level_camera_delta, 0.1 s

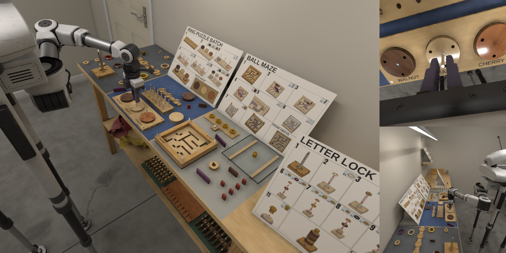R -229 629 904, 0 100 0, 62 0 -78, 15. Base. Camera 696, 3 66 75, 100 -4 0

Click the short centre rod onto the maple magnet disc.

R500495500500500500505 B500500500
